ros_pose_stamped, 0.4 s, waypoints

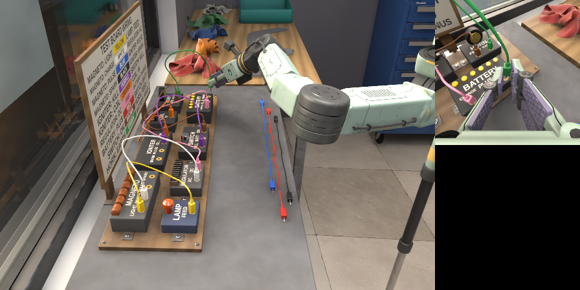R 764 -308 118, 62 -54 -57, -63 -77 3, 11. Base. Camera 697 854 594, 5 -85 -52, -100 -4 -2
pose: {position: {x: 0.7637, y: -0.3076, z: 0.1178}, orientation: {x: 0.837, y: -0.291, z: 0.431, w: 0.170}}
gripper: {position: 0.0109}
base: {forward: 0.0000, left: 0.0000, turn_left: 0.000}

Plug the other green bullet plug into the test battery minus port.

pose: {position: {x: 0.7711, y: -0.3091, z: 0.1032}, orientation: {x: 0.832, y: -0.287, z: 0.443, w: 0.171}}
gripper: {position: 0.0000}
